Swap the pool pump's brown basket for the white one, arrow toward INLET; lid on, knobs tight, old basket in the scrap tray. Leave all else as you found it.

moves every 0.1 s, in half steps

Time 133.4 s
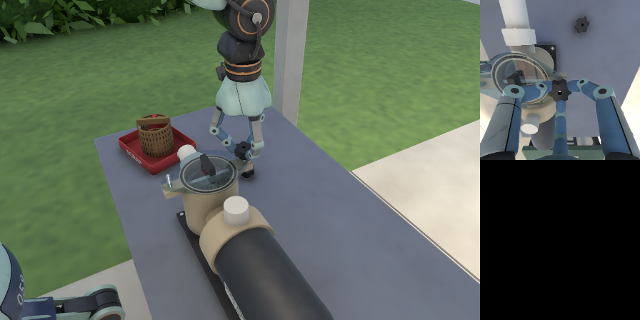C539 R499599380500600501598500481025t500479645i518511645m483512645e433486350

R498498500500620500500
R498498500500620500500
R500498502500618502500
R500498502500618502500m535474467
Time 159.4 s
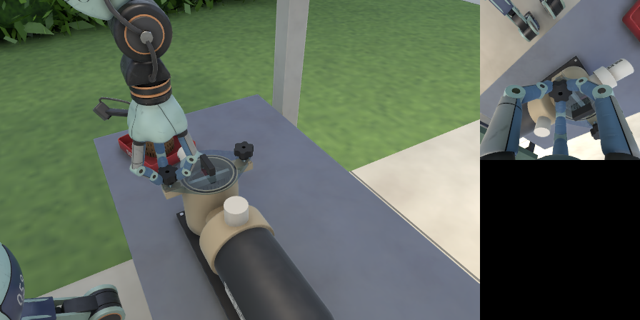C539 R465598363500600500573500568025t500480645i519509645m482512645e410472339

R502498500498618500500t500532479i460482467m536475467
R502498500498618500500
R502498498500620498500
R502498498500622498500
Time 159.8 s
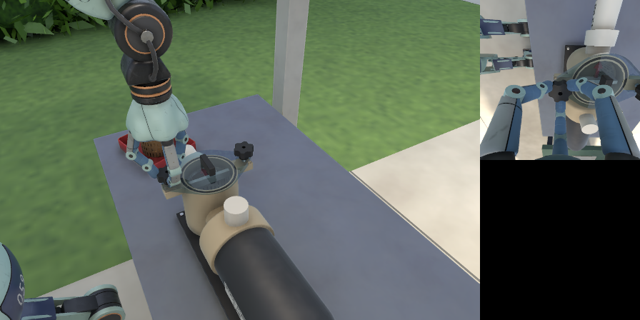C539 R465598363500600500599500486025t500480645i518509645m482512645e410472340

R500498498500620500500
R500498498500620500500
R500498498498618500500
R500498498498620500500
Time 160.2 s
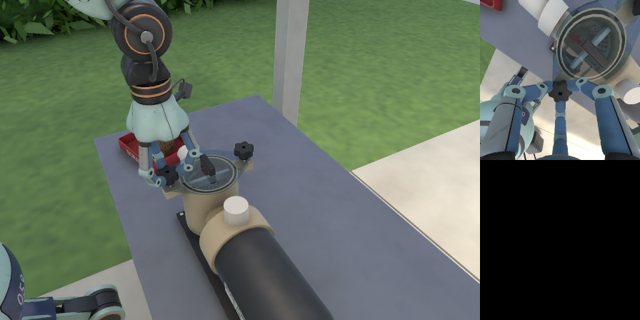C539 R465598363500600500550500414025t500480645i518509645m482512645e410472340

R500498498500618500500i460483467m536474467
R498498498500620500500
R498498498500620500500
R498498498498616500500
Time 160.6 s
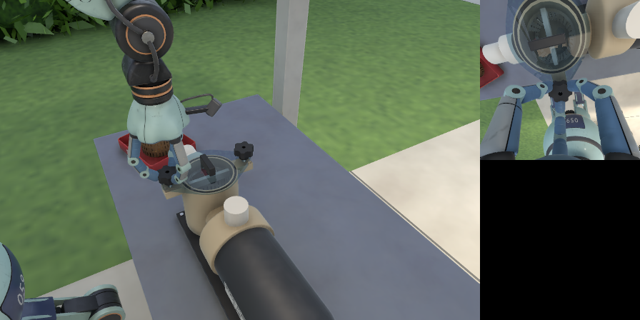C539 R466598363500600500463500407025t500480645i518510645m481511645e410472340

R497498497498602500500
R496498499500586500500
R496498499500548500500
hold
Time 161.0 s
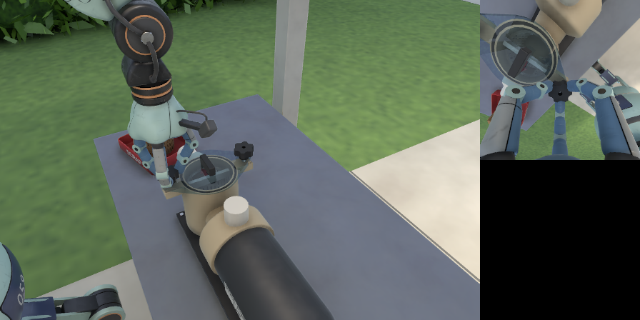C539 R466598363500600500418501443025t500480645i518510645m481511645e410472339

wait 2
Rt500517492i477490487m521485487
Rt500501500i499500500m501500500
R498498500500496500500t500498500i502501500m498501500
R498500500500486500500t500497500i503502500m497502500
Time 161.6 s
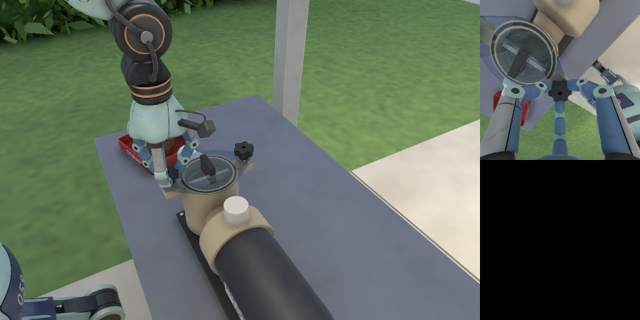C539 R465598363501600500417501445029t500478646i520510646m480512646e410471339

R498500500500446502500t500491500i508505500m493504500
R498500500500404502500t500490500i509506501m492505501
R500500500500384500500t500491500i507505501m494504501
R500500500500382500500t500497500
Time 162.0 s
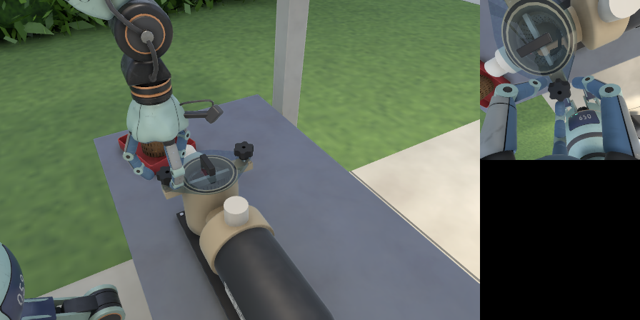C539 R465598363500600500463500407048t500467646i528516646m472516646e410472340

R500500500502380500500
R500500500502380500500
R500500500500378500500
R500500500500382500500
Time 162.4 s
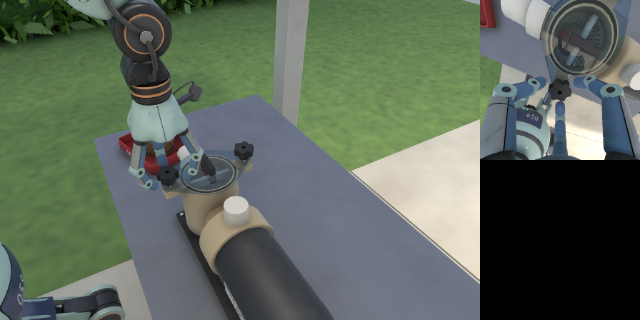C539 R465598363500600500550500413050t500467646i528516646m472517647e410471339

R500500500500382500500
R500500500500382500500
R500500500500382502500
R500500500500382502500
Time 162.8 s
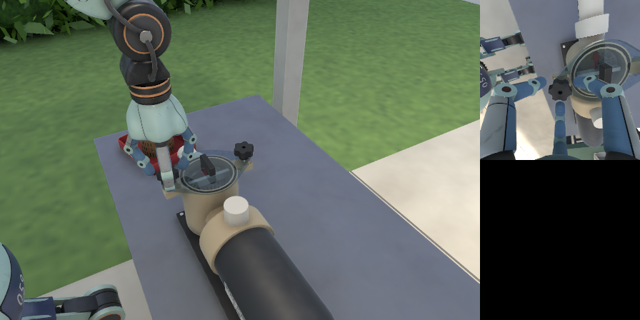C539 R465598363501600500597499474050t500467646i528517646m472517647e410472339

R500500500502382500500
R500500500502382500500
R500500500500380500500
R500500500500380500500
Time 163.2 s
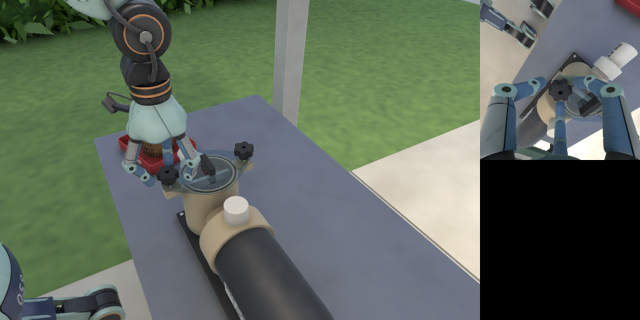C539 R465598363500600500574500567050t500467646i528517646m472517647e410471339

R500500500500380500500
R500500500500380500500
R500500500500380500500
R500500500500380500500
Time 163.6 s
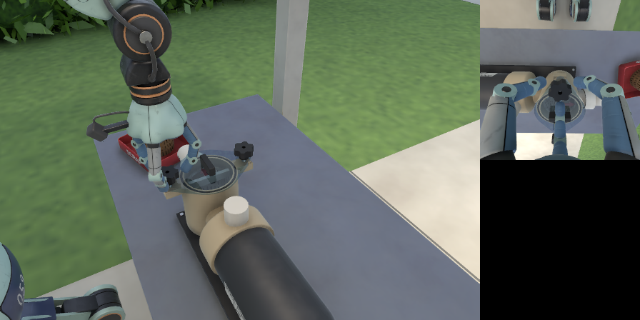C539 R465598363500600500493500600050t500467646i528517646m472517647e410471339

R500500500500382500500
R500500500500384500500
R500500500500392500500
R500500500500404500500
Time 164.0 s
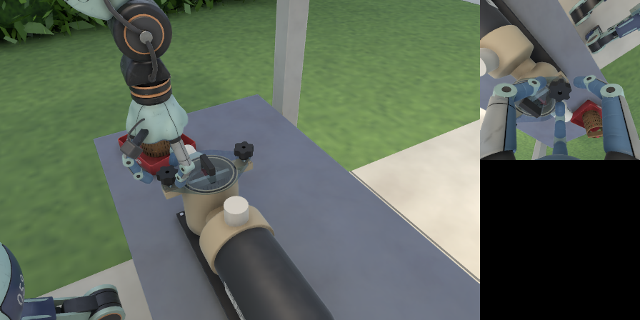C539 R465598363500600500420500560050t500467646i528517646m472517647e410471339

R500500500500442500500
R500500500500480500500
hold
hold
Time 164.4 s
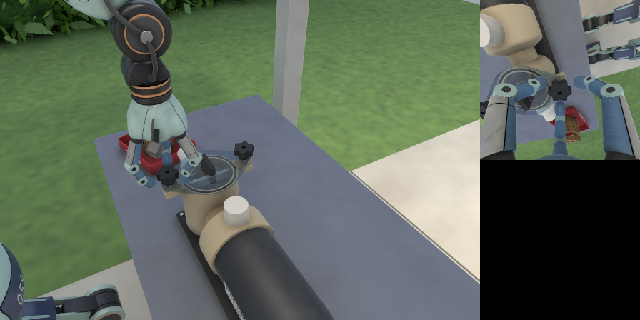C539 R465598363500600500407500537050t500467646i528517646m472517647e410472339

Rt500505500i495497500m505497500
R500498500500504500500t500511500i490494500m510494500
R500498500500508500500t500511500i490494500m510494500
R500500500500518500500t500511500i490494500m510494500
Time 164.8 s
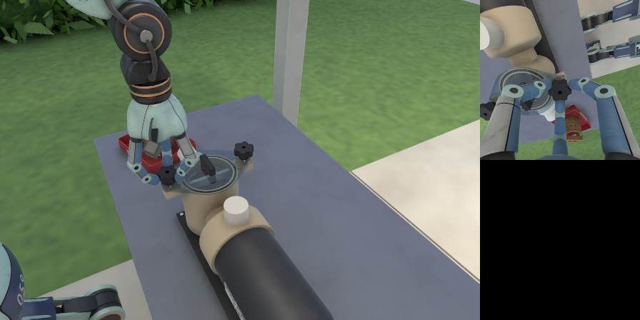C539 R465598363500600500409500541031t500477646i521512647m480512647e410471339

R500500500500556500500t500502499i495497498m505497498
R500500500500596500500t500515493i479488488m520488488
R500502500498614500500t500528483i465480472m534479472
R500500500498618500500t500533477i459477463m540476463
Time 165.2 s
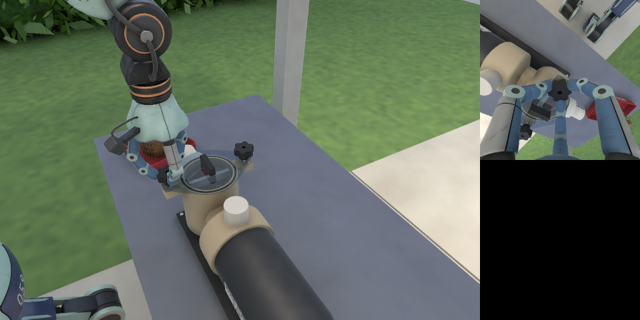C539 R465598363500600499457501590026t500479646i518510646m483512646e410472339

R500500500500618500500t500533478i461478465m538476465
R500498498500620500500t500532479
R500498500500620500500m537475466
R500498500500620500500
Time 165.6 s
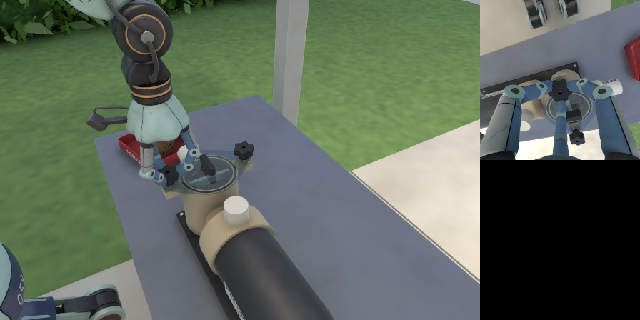C539 R465598363500600500544500590025t500480645i518511645m483512645e410472340

R500498500500620500500
R500498500500620500500
R500498500498620500500
R500498500498618500500
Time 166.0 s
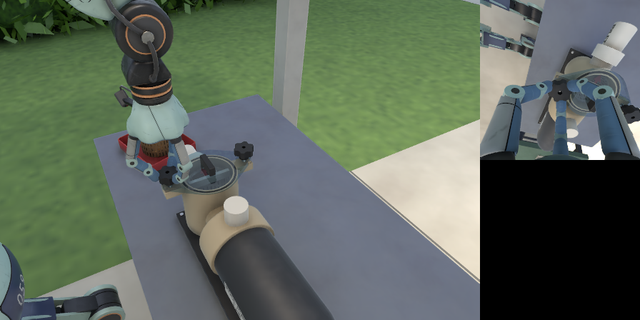C539 R465598363500600500598500521025t500480645i518511645m483512645e410472340

R500498500500620500500m536474466
R500498500500618500500
R500498500498618500500
R500498500498620500500
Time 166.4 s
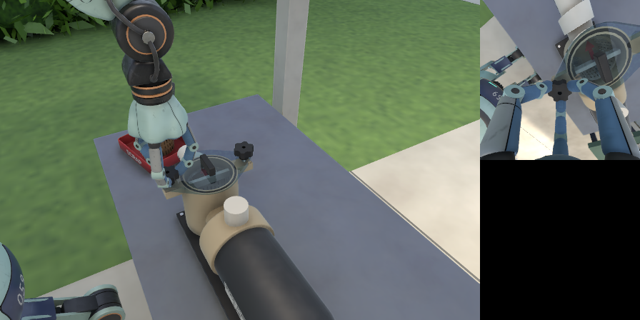C539 R465598363500600500578500438025t500480645i518511645m483512645e410472340

R498498500500620498500
R498498500500620498500
R500498500498620500500
R500498500498620502500
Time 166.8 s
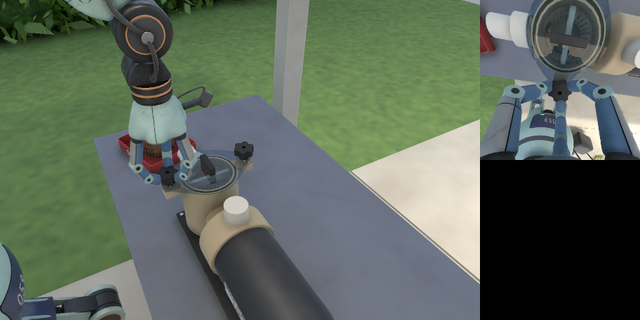C539 R465598363500600500511500401025t500480645i518511645m483512645e410472340

R500498500500620500500
R500498500500616498500
R500498500498608500500
R500498500498592500500i462478466m536473466
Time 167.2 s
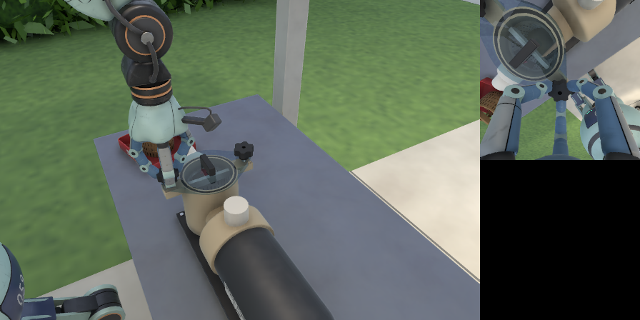C539 R465598363500600500426500433025t500480645i518510645m483512645e410472340

R500498500500554500500
hold
hold
hold
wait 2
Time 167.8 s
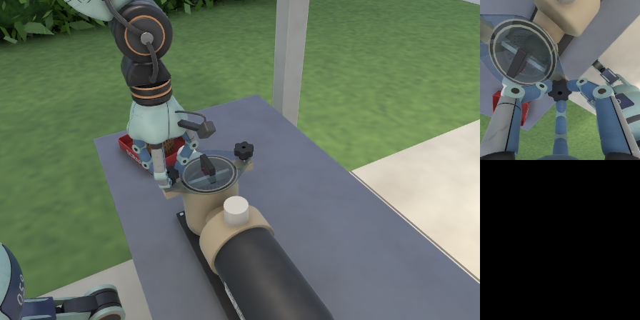C539 R465598363500600500417500445025t500480645i518510645m483512645e410472340

R500496500i461479466m535472466
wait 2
Rt500517491i477488486m521484486
Rt500499500i499500500m501500500
R500496500500498500500t500498500i502501500m498501500
R500498500500488500500t500496500i503502500m497502500
R500498500500452500500t500491500i507505500m491504500
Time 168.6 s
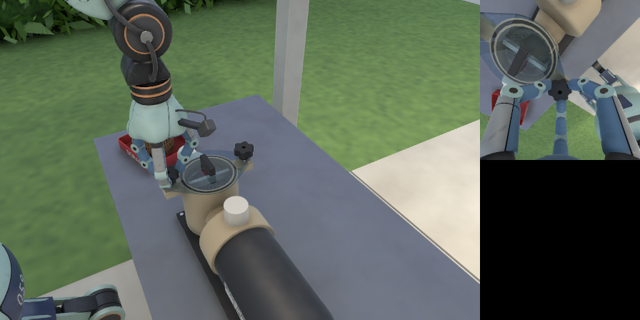C539 R465598363500600500419500441032t500476645i521512646m481514646e410472339

R500500500500412500500t500490501i509505500m490504500
R500500500500394500500t500493501i507504500m492502500
R498500500500392500500i503502501
R498500500500398500500
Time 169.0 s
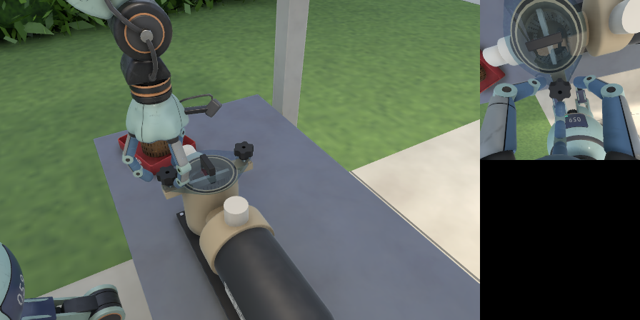C539 R465598363500600500479500402050t500467646i529516646m472517646e410471339

R500500500500414502500
R500500500500448502500m500500501
R500500500500482500500
hold
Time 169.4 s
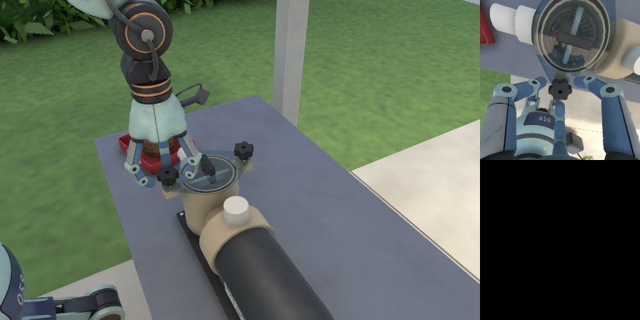C539 R465598363500600500520499402050t500467646i529517647m471517647e410471339

hold
hold
R500502500
hold
R500502500
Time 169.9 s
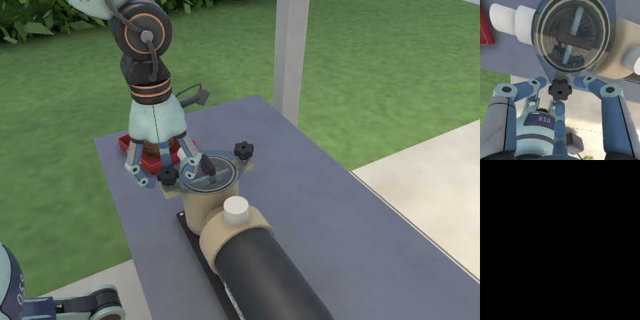C539 R465598363500600500520500402050t500467646i529517647m471517647e410472340

hold
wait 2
R500500500502498500500t500511501i489494500m511494500
hold
R502498500500500500500t500512500i488493499m511493499
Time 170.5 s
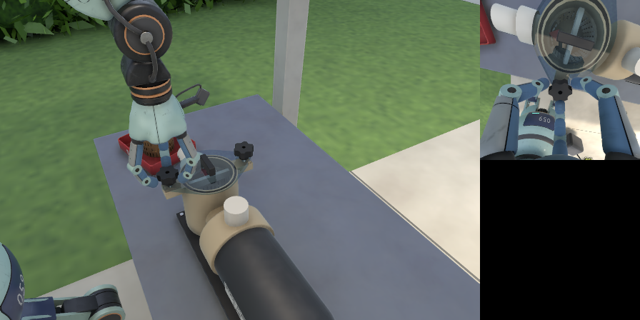C539 R465598363500600500521500402035t500475647i522513647m478513647e410472339

R502498500500502500500t500505498i494496497m506496497
R500500500500506500500t500518491i478487487m521488487
R500500498500516500500t500530481i465479472m535480472
R500498500500554500500t500536476i459477463m540477464
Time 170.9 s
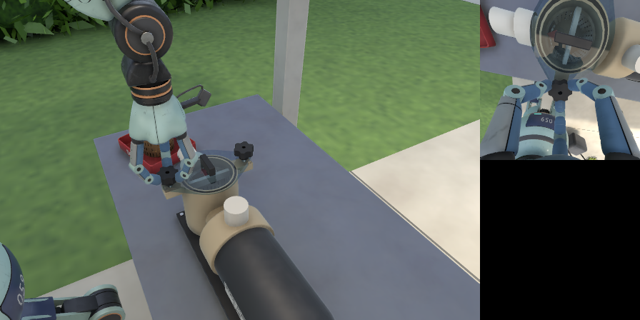C539 R465598363500600500515500401026t500478646i519510646m482511646e410472340

R500498500500588500500i460478464
R500496500500586500500t500533479i458481465m537474466
R502496498498568500500t500532479i456485465m533471467
R502496498498538500500i454488464m530469467
